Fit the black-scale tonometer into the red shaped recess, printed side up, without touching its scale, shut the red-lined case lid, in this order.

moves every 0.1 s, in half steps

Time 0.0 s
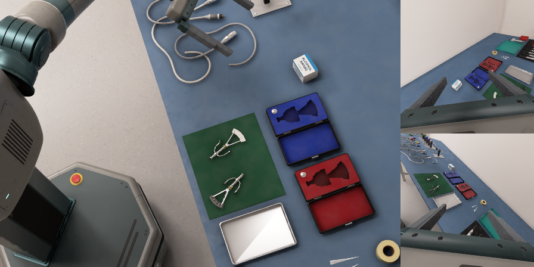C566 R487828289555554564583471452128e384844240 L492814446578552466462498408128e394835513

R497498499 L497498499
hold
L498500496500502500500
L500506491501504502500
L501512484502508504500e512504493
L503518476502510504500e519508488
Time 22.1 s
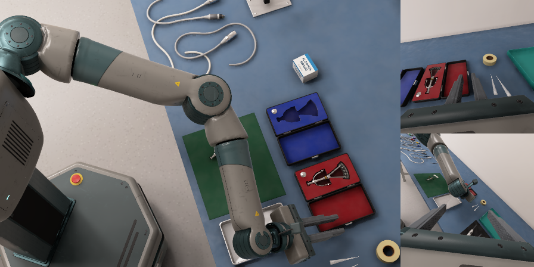C566 R487828289555554564583471452128e383844240 L547876342577557527533500406025e470815402

L499502503500500500495
L499512503
L498522501
L498524501
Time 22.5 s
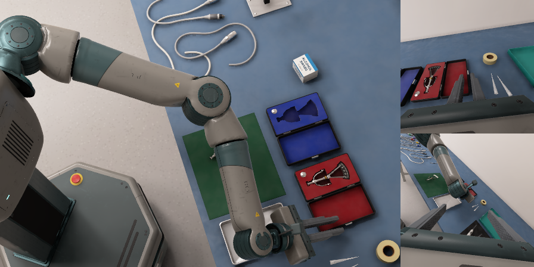C566 R487828289555554564583471452128e383844240 L547879342577557527533500406020e470816402

L498518501
L499510503
hold
hold
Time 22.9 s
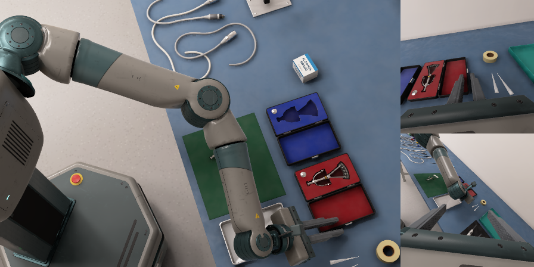C566 R487828289555554564583471452128e383844240 L547881342577557527533500406020e469817401

L497500504500502500480
hold
hold
L499498503
L499496503497500499500
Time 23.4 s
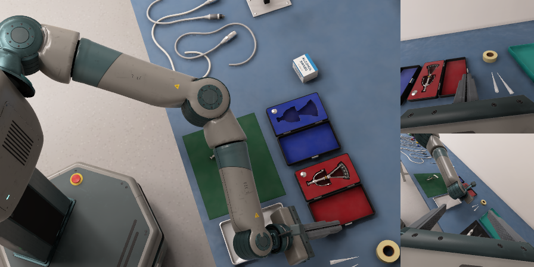C566 R487828289555554564583471452128e383844240 L547881342578557527532500405002e469818402

L499492503492500497500
L499488503486500494500
L497480504476500492500
L497474504468500490500e510498549
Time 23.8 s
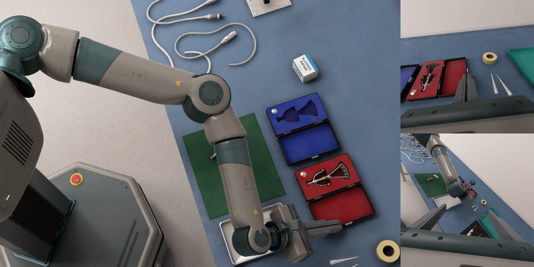C566 R487828289555554564583471452128e383844240 L547879342579557523532494406002e470818405

L497468506461500487500
L496464509456500485500
L496462514453500484500
L495462516450500483500
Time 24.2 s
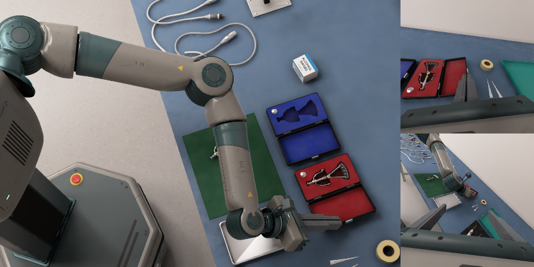C566 R487828289555554564583471452128e383844240 L546874343583555510531470410002e471818417

L494462519450500483500
L494464519450500483500
L493466522450500483500
L492468523450500483500
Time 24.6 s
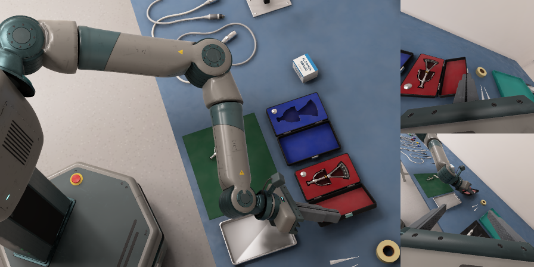C566 R487828289555554564583471452128e383844240 L546869345588547496527444422002e470821430

L491470525450500483500
L490472528450498483500
L489474531450498483500
L487476532450500483500e470534563
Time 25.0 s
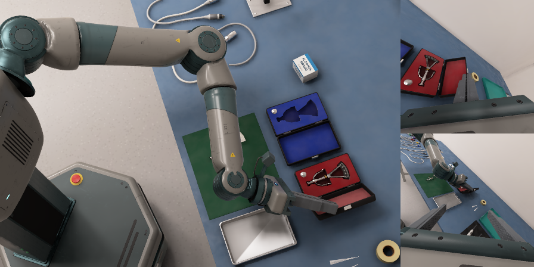C566 R487828289555554564583471452128e384844240 L544864349592536485520422441002e466826442

L488480533450500483500e466536561
L487482536450500483500e465538557
L487484536450500483500e461542550
L486488537450500483500e460544544
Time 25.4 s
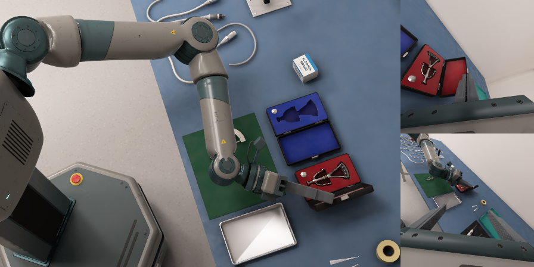C566 R487828289555554564583471452128e383844240 L543861355595521476512407465002e460832453

L486490537450498483500
L486494537452498482500
L486496537453500484500
L486498534456500485500
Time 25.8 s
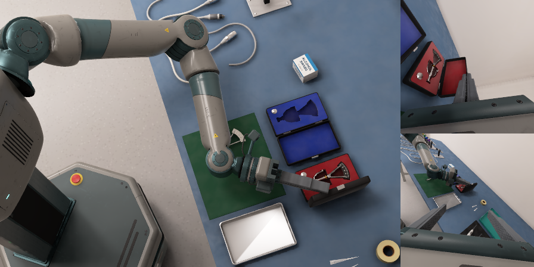C566 R487828289555554564583471452128e384844240 L541860360596507473504401489002e453840459

L487500532461500487500
L489502526469500489500
L492502520477500492500
L495502512486500494522
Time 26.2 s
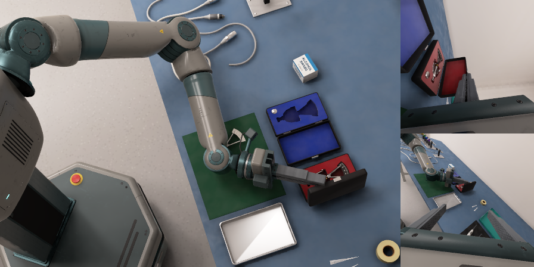C566 R487828289555554564583471452128e384844240 L539860365596493473496401512002e448845462

L497500506
hold
hold
L498496501504498503500
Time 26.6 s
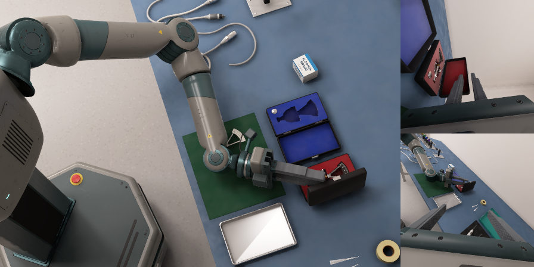C566 R487828289555554564583471452128e384844240 L539860365596491473494401515024e447846462

L498496501514500506500
L498496501527500508500
L500496500538500512500e528458510
L499496498544500515500
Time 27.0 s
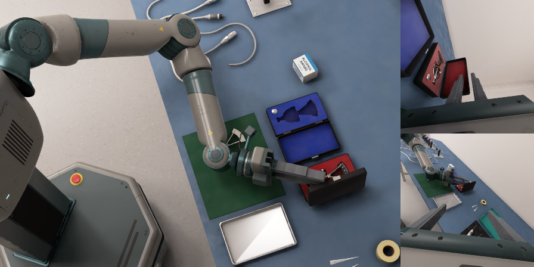C566 R487828289555554564583471452128e384844240 L539860365596497473498400504024e448843463

L500496496548500518500
L499496494550500517500
L499498494550500517500
L500498496550500517500
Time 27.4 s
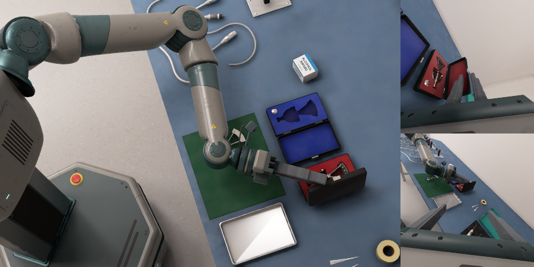C566 R487828289555554564583471452128e384844240 L539860365596511474506402480024e454835463

L500498496550500519500
L500500496550500519500
L499500498550500519500
L497502504550500517500e538448469
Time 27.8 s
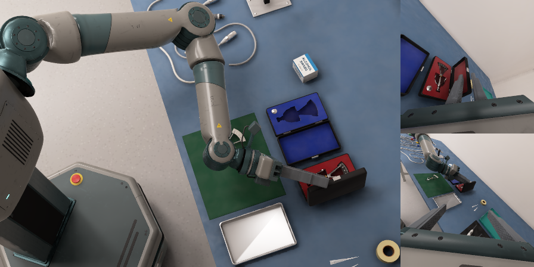C566 R487828289555554564583471452128e384844240 L540860364594529480516414451024e460827460

L493504513550500517500
L491504521545500517500
L488508529540500515500
L486510534531500511500
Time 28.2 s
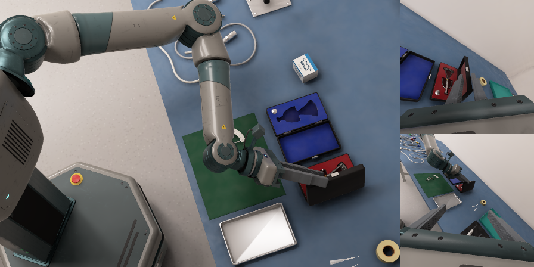C566 R487828289555554564583471452128e383844240 L538861366590541489523431431024e465820457

L486512537520498508500
L486516537511498503503
L486520534
L488524533500500500510
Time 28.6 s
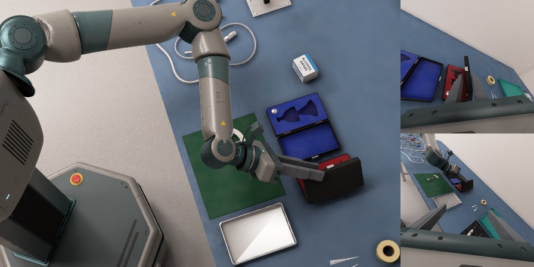C566 R487828289555554564583471452128e383844240 L536863372589545494526439425027e464819459

L489528531
L490532528
L489534526
L491536525
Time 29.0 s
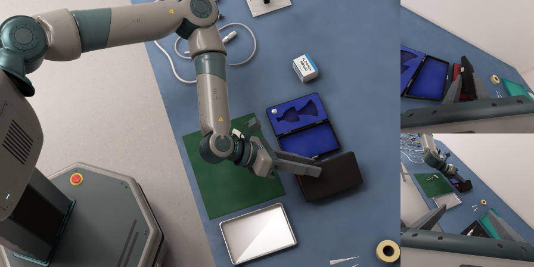C566 R487828289555554564583471452128e383844240 L535868377589545493526438426034e462821463

L492536523
L493530517
L493524513
L494516510
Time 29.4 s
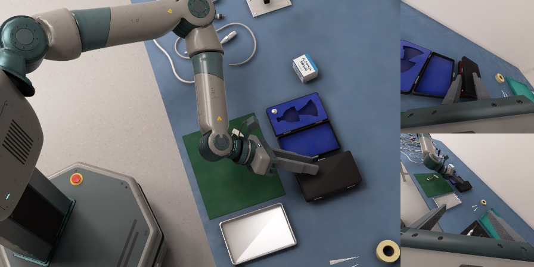C566 R487828289555554564583471452128e383844240 L534874380589545493526438426034e460823466

L495510507
L497504506
L497498506
L497494506
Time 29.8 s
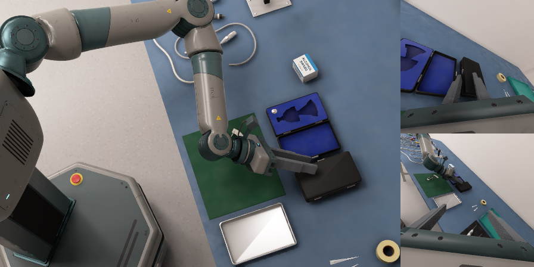C566 R487828289555554564583471452128e384844240 L534876381589545493526438426034e459824466

hold
hold
hold
L487474500502500499511
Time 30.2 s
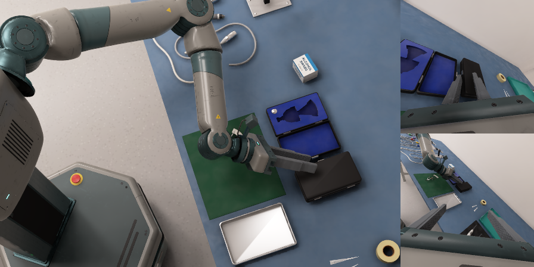C566 R487828289555554564583471452128e384844240 L533875381589545493526438426034e459823467

L478446500502500499527e509476504
L486414499e515458508
L504396498500500500509
L528390497
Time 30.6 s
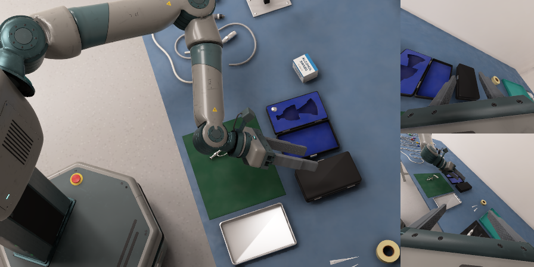C566 R487828289555554564583471452128e384844240 L532862381589545493525439425070e461818468

L541390496
L544404497
L537424497
L521450498
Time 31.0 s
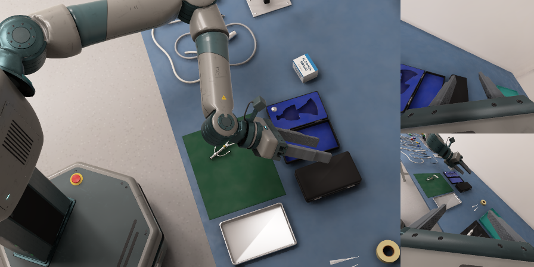C566 R487828289555554564583471452128e384844240 L539848381589545494526439425070e463810468

L511474499
hold
hold
hold
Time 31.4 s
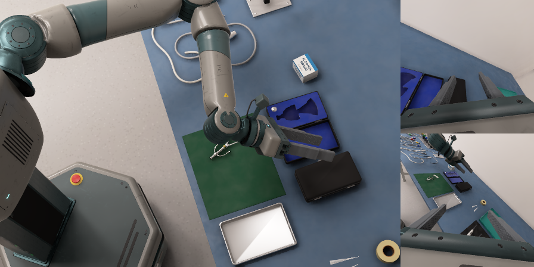C566 R487828289555554564583471452128e384844240 L540846380589545493526439425070e464809468

hold
hold
hold
hold
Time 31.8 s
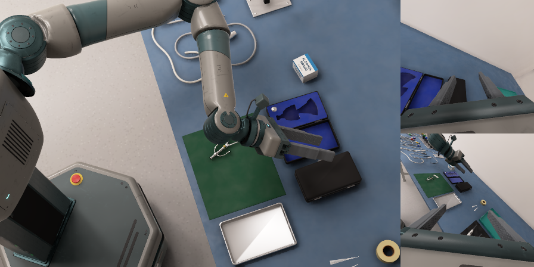C566 R487828289555554564583471452128e384844240 L540846380589545493526439425070e464809468

hold
hold
hold
hold
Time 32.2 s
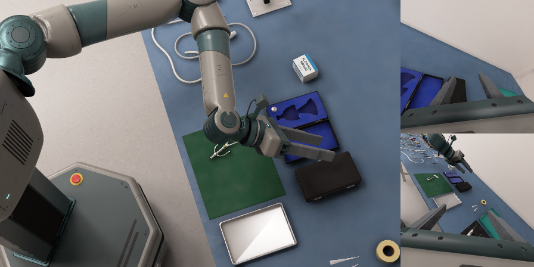C566 R487828289555554564583471452128e384844240 L540846380589545493526439425070e464809468

done
